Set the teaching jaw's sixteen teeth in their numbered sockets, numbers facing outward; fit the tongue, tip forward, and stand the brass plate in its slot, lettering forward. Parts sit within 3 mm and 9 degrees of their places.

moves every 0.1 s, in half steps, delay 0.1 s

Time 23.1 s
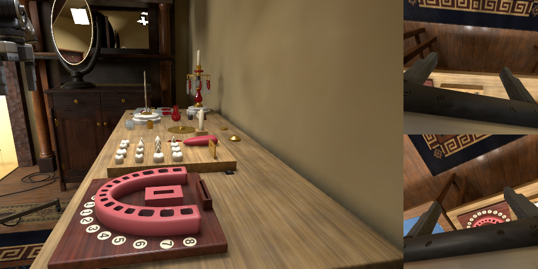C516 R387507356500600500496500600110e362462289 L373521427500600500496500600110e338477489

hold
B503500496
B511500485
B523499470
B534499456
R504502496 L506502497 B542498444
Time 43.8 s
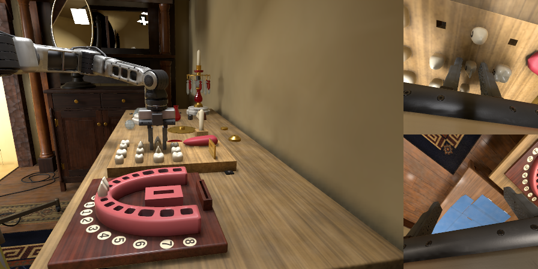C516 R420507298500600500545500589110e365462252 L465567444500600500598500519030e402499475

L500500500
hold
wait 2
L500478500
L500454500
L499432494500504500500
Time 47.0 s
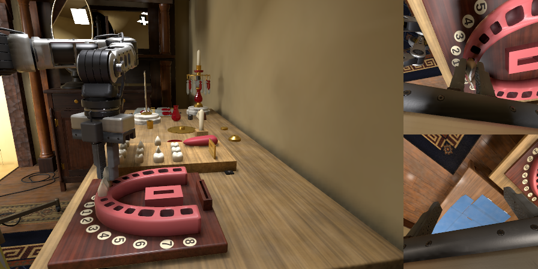C516 R420507298500600500545500589110e365462252 L453558369500600500597500475017e443493440

L500514500
hold
hold
hold
hold
L500478500
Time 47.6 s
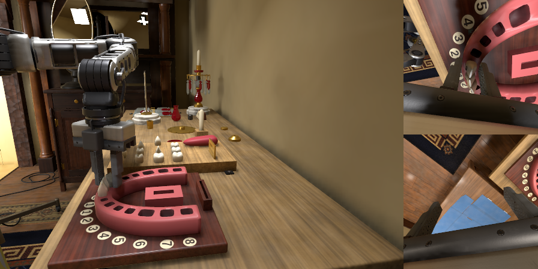C516 R420507298500600500545500589110e365462252 L453561369500600500597500475030e443493439

L502456504
L504446521500496500500
L508448541500490500500
L515470568502484500500
L521492589502482500500
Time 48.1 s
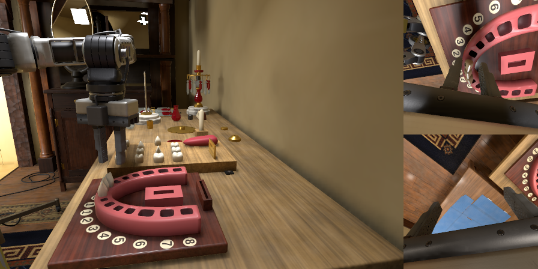C516 R419507298500600500545500589110e365462252 L455550375500600499598500480030e440490444

L522504597500482500500
L522508597500482500500
L520510597500480500500
L520512599500480500500
L522512599502482500500
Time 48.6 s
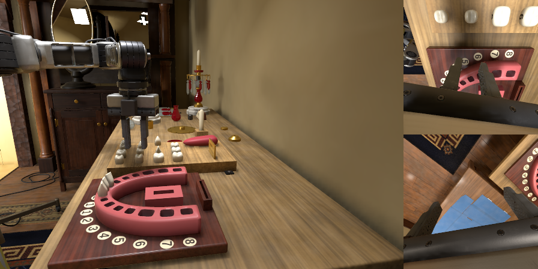C516 R420507298500600500545500589110e365462252 L461551402500600499600500498030e425494462

L522512597502482500500
L523516595500480500500
L521520593500482500500
L515520572502486500500
L511518547502490498500
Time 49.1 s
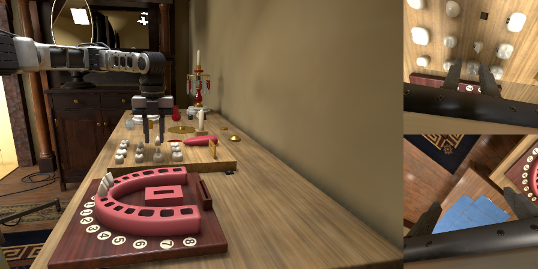C516 R419507298500600500545500589110e365462252 L467556427500600499599501516030e411497471

L506512523
L501504506500498500500
hold
hold
hold
L500526498
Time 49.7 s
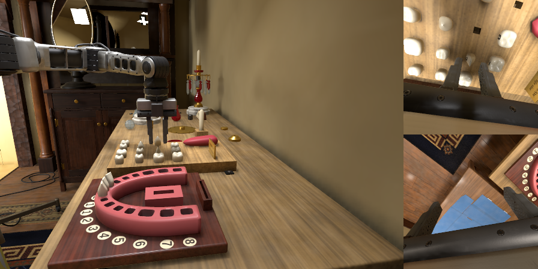C516 R420507298500600500545500589110e365462252 L468558432500600500598500519030e409497473

L500548498
L500544500
L500528502
L500514500
L500504500
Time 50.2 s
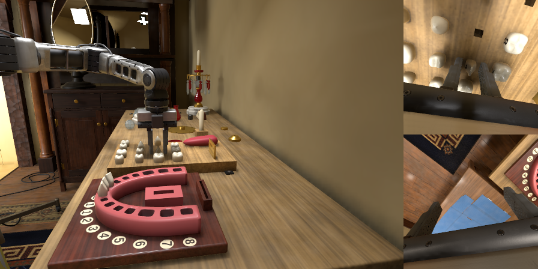C516 R420507298500600500545500589110e365462252 L468566432500600500598500519030e410497472

hold
L500500500500500500470
L500500500
hold
hold
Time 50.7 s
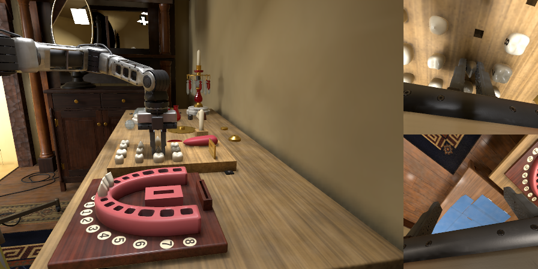C516 R420507298500600500545500589110e365462252 L468567432500600500598500519017e410497472

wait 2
L500478500
L500454500
L499430494500496500500
L498418484500492500500
L495422455500488500500
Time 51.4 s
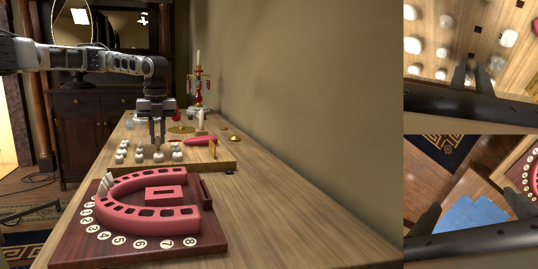C516 R419507298500600500545500589110e365462252 L468555431500600500598500521017e409497472

L490438425500484500500
L486464404500484502500
Re500500500 L485488394500484502500e560484464
L485500390500484500500
L485500390500482498500
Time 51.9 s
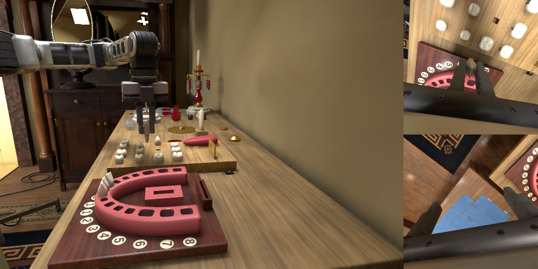C516 R420506298500600500545500589110e365462252 L464544408500600500594500535017e419494466

L483506390498482500500
L485504390498484500500
L483504390498484502500
L483502390498484502500e556480419
L485502390500484500500
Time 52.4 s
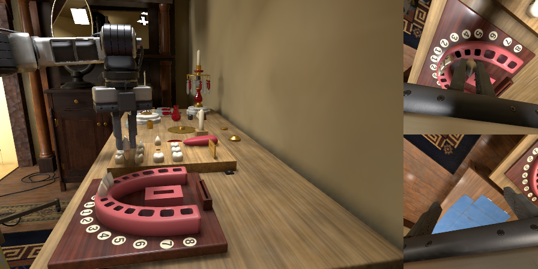C516 R420507298500600500545500589110e365462252 L459545377500600500587500549017e437490449

L486502396500484500500
L488504416498486500500
L492502443498490500500
L495500473
L499500492
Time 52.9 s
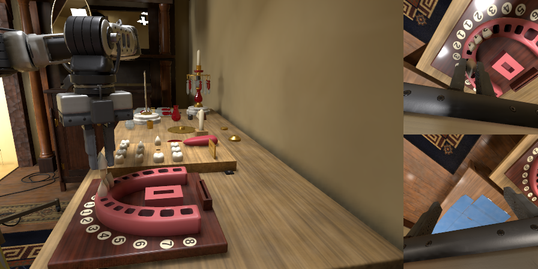C516 R420506298500600500545500589110e365462252 L456546355500600500581500559017e447487427

L500500500
hold
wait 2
L502528500
L502554500
L500560500e502516498
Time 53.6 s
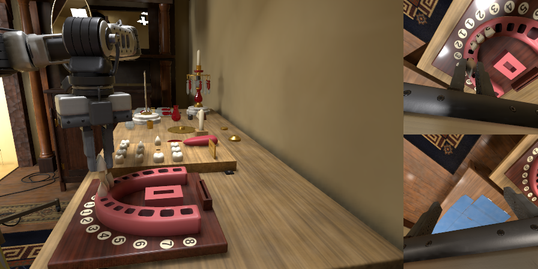C516 R419506298500600500545500589110e365462252 L456548355500600500581500559017e448488426

L500552500500500498500e502512498
L500538500
L498528500500500500513
L500516500
hold
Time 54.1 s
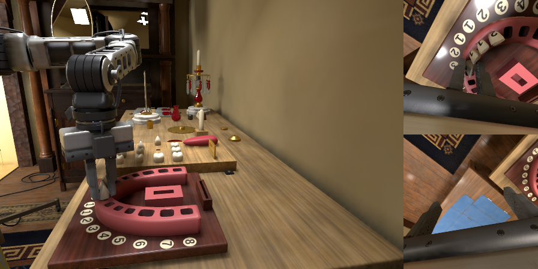C516 R419507298500600500545500589110e365462252 L456561355500600500581500559030e449492425

hold
hold
hold
L500476500
L500454504
L502444522500504500500
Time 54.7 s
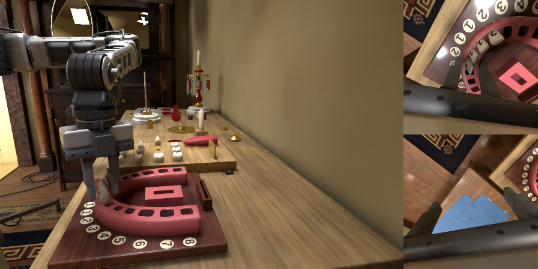C516 R420507298500600500545500589110e365462252 L456558355500600500581500559030e448492425

L501448546500508500500
L504468575500510500500
L506490595500512500505
L506502603500512500500
L505506605502512500500
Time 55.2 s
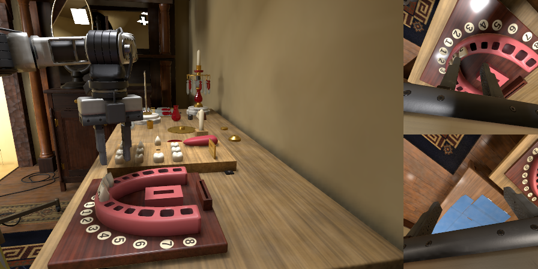C516 R420507298500600500545500589110e365462252 L457549373500600499585500552035e442490441

L505506605502514500500
L505506605500514500500
L508508603500512500500
L508508603502512500500
L507506605502512500500
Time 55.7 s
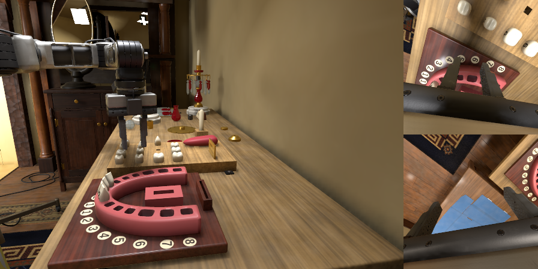C516 R419507298500600500545500589110e365462252 L459551402500600499591500541035e424494463

L505506605502512500500
L506506603500514500500
L508508603500514500500e437514528
L508508603502512500500e444516520
L506508603502512500500e450514517
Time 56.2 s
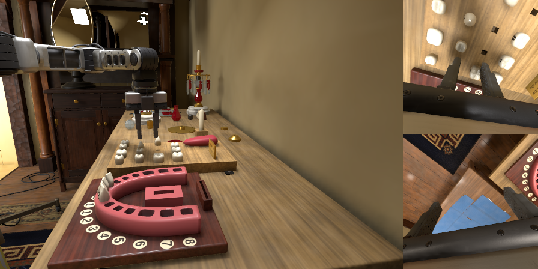C516 R419507298500600500545500589110e365462252 L461553431500600500595500530035e405498474

L506512603500514500500e454508513
L506518599500512500500e467506509
L504520577502510500500e475508506
L503518551502508500500e488504503
L504510524
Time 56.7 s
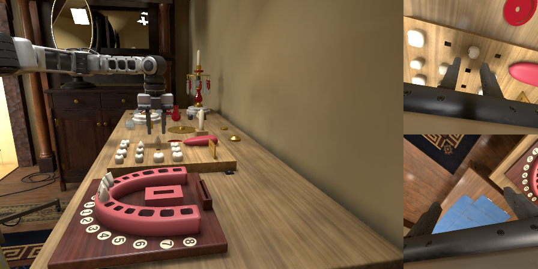C516 R420506298500600500545500589110e365462252 L463557455500600500598500520035e394501477

hold
hold
hold
hold
L500526500
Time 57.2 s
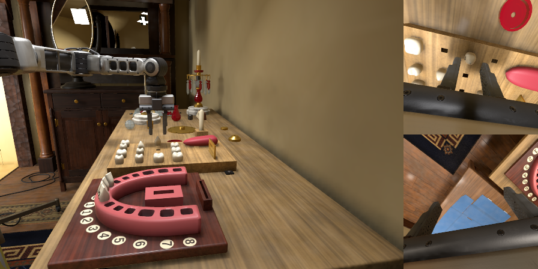C516 R419507298500600500545500589110e365462252 L463558457500600500598500519035e394500477

L500548500
L500544500
L500528500
L498514500
hold
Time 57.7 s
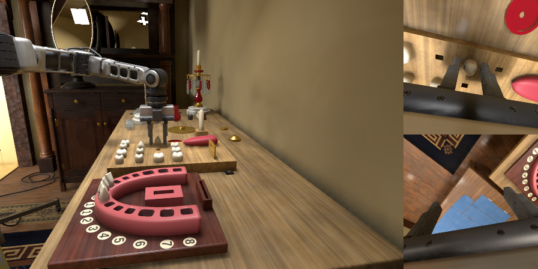C516 R420507298500600500545500589110e365462252 L463567457500600500598500519035e395500477

hold
L500500500500500500465
hold
hold
hold
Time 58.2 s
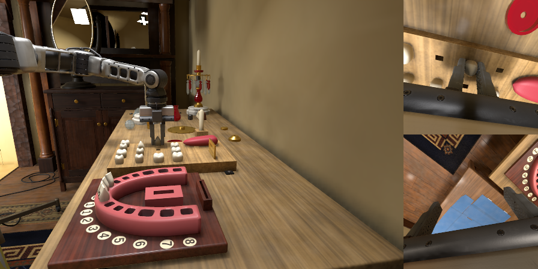C516 R420507298500600500545500589110e365462252 L463567457500600500598500519020e395500477

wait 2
L500480500
L500456498
L500434496500506500500
L499420488500512500500e498508500
L498422462500516500500
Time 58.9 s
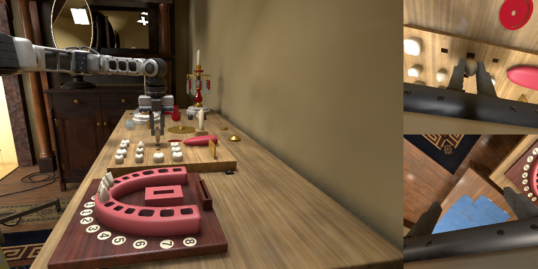C516 R420507298500600500545500589110e365462252 L463556456500600500599500516020e394500477

L495436435500520500500
L493462413500524500500
L492484401500524500500
L492496397500524502500
L493502395500522502500
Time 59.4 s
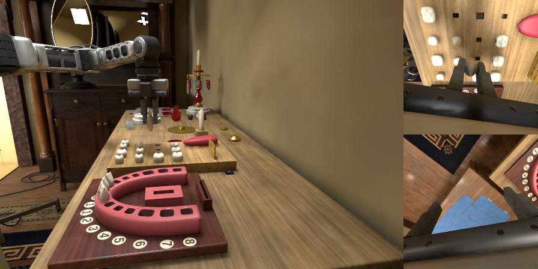C516 R419507298500600500545500589110e365462252 L461544435501600501600499495020e400499476

L493504395498522500500
L490504396498524500500
L490502396498524500500
L492502397500522500500
L492502397500522500500
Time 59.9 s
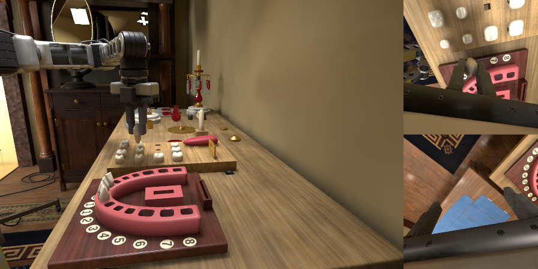C516 R419507298500600500545500589110e365462252 L458545407500600500596500473020e417495468

L493502395498524500500e571480437
L492502397498524500500
L492502401500522500500
L492502421500518500500
L496502445498512500500
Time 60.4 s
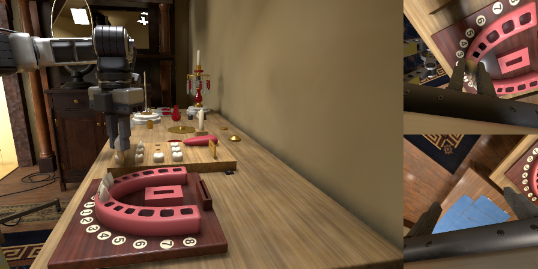C516 R420507298500600500545500589110e365462252 L456546379500600501588500453020e436490450

L499500474
hold
hold
hold
hold
hold
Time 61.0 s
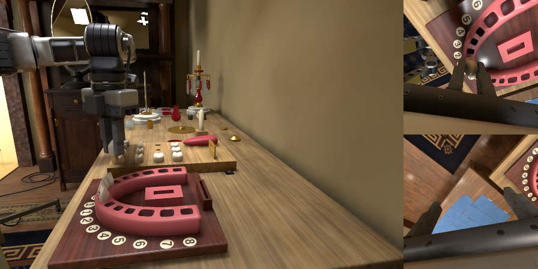C516 R420507298500600500545500589110e365462252 L456546374500600500587500450020e440490444

L500528500500502500500
L500556500
L500560500
L500550500e502512496
L500540500e502508496
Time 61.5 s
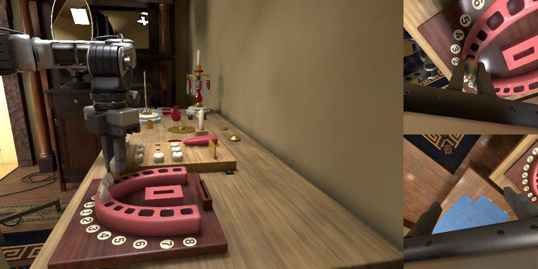C516 R420507298500600500545500589110e365462252 L456556374500600500586500450020e440493444

L500528500500500500515e503504494
L500514500
hold
hold
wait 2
L500478500
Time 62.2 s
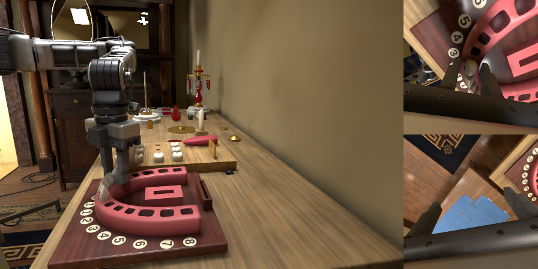C516 R420507298500600500545500589110e365462252 L456561374500600500586500450035e441494443

L500456504500498500500
L498446522500490500500
L497448546500482500500
L496470576500476500500
L494492596500472500500
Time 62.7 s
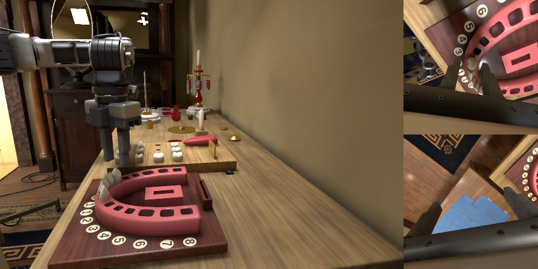C516 R420507298500600500545500589110e365462252 L455551379500600500590500456035e437492449

L493504604500470500500
L495510604500470500500
L495512604502470500500
L493510604502470502500
L493510604500470502500
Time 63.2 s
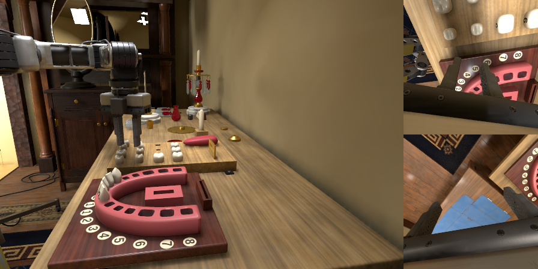C516 R420507298500600500545500589110e365462252 L454551407501600500598499483035e416496468

L493512606500470500500e414518533
L493516604502470500500e423516526
L494520598502470500500e434514517
L496522576502476500500
L499520550500484500500
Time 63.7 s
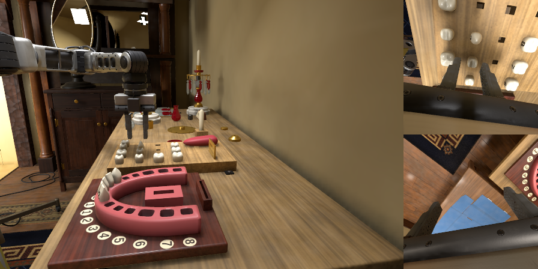C516 R419507298500600500545500589110e365462252 L453555435500600500599500512035e394500477

L500512524
L499504508
hold
hold
L500524498
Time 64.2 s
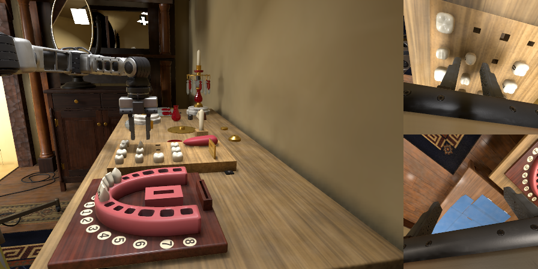C516 R420507298500600500545500589110e365462252 L452558442500600500598500518035e390500478

L500548498
L500544500
L500526500
L500512500
hold
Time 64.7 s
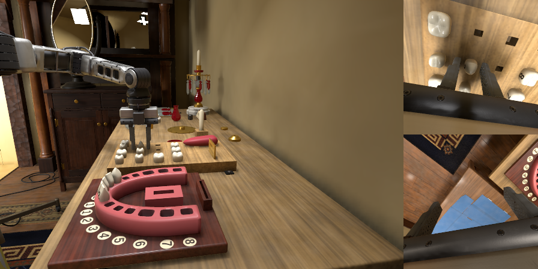C516 R420507298500600500545500589110e365462252 L452566442500600500598500518035e391499478

hold
L500500500500500498465
hold
hold
hold
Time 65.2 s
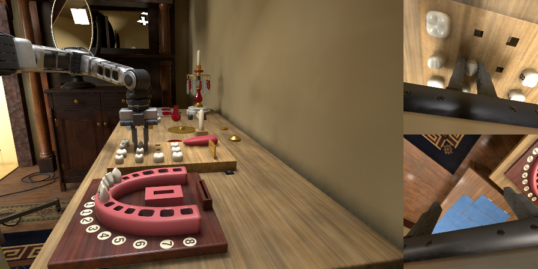C516 R419507298500600500545500589110e365462252 L452567442501600500598499518020e391499478

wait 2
L500480500
L500458500500498502500
L500438496500494500500e500508498
L501424488500490500500e504512498
L503424466500486500500
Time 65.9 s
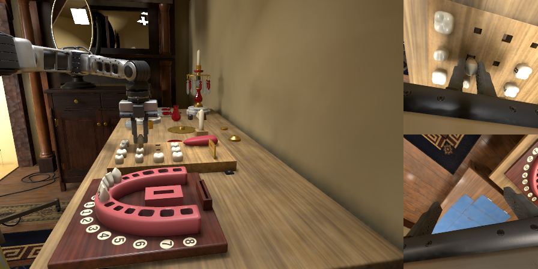C516 R420506298500600500545500589110e365462252 L452558441500600500598500520020e390500478

L506434440500482500500
L508458418500480500500
L510480406500478502500
L510496401500478502500
L510502399500480500500
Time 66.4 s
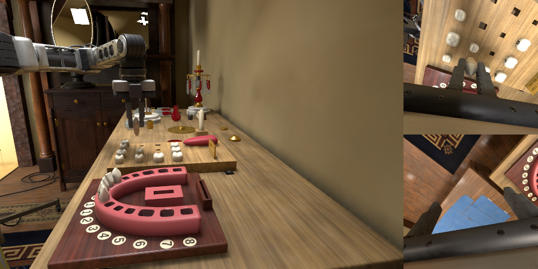C516 R419507298500600500545500589110e365462252 L454544424500600500593500537020e403498475

L508504398500480500500
L510502399498478500500
L510502401498478500500
L510502401498480500500
L510502401500480500500e569482431
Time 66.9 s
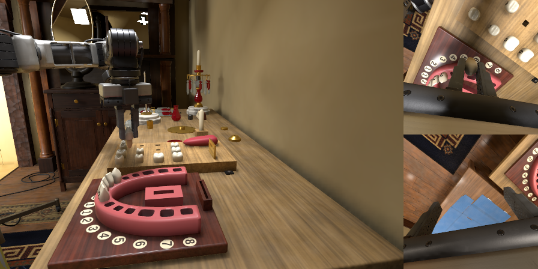C516 R420507298500600500545500589110e365462252 L456545396500600501584500554020e426494461

L508502400500478500500e564478424
L510502401498478498500
L510502401498480498500
L510502401500480500500
L508502404500480500500
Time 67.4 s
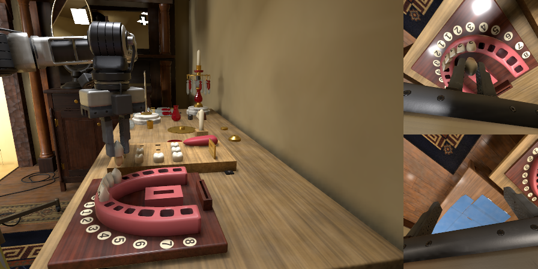C516 R420506298500600500545500589110e365462252 L459545369500600500572500570020e443489439

L506502422498484500500
L505500448498490500500
L503500474498494500500
hold
hold
